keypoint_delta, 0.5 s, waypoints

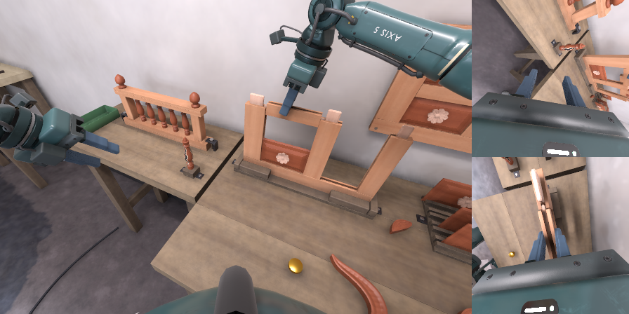R 126 253 464, -20 97 9, 43 0 90, 19. L -288 296 335, 43 79 43, 84 -53 12, 51. Base. Head 0 42. Camera 501, 0 67 74, 100 0 0

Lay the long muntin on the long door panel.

R500534500508499515492500481 L500500500 B500500500 E500499
